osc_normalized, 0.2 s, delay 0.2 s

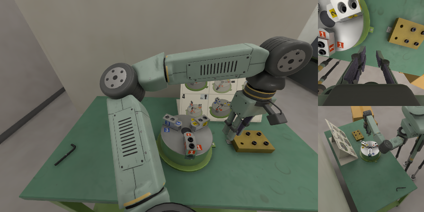R 557 -167 162, -1 1 -100, 43 -90 -1, 28. Base. Camera 240 20 485, 76 18 -63, 23 -97 0

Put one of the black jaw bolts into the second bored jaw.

[0.143, -0.255, -0.154, -0.001, 0.007, -0.102, 0.54, 0.000, 0.000, 0.000]
